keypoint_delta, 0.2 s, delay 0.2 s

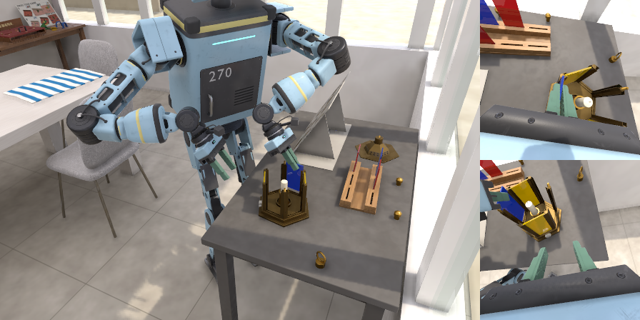R -63 632 898, 55 81 -20, -35 1 -94, 50. L 161 665 962, 51 77 -38, -59 -1 -81, 3. Base. Camera 806, -2 55 84, 100 4 0

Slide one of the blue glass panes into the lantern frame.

R500500500 L500519500502501503497501496 B500500500
